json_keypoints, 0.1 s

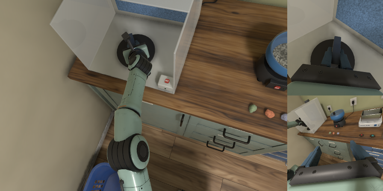R 213 -330 1082, 75 53 -40, 51 -85 -16, 94. L 630 525 917, 67 47 -58, 58 -82 0, 24. Camera 205 223 1657, 28 23 -93, 33 -93 -13
{"right": {"points": [123.1, -393.7, 1129.9, 184.3, -282.2, 1091.5, 242.2, -378.6, 1073.0]}, "left": {"points": [550.2, 468.6, 986.5, 642.8, 507.5, 917.2, 617.5, 543.2, 917.3]}}

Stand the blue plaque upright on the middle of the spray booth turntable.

{"right": {"points": [123.0, -393.8, 1129.9, 184.2, -282.3, 1091.6, 242.1, -378.7, 1073.0]}, "left": {"points": [550.7, 467.7, 983.5, 636.5, 516.2, 914.3, 624.7, 532.8, 914.3]}}
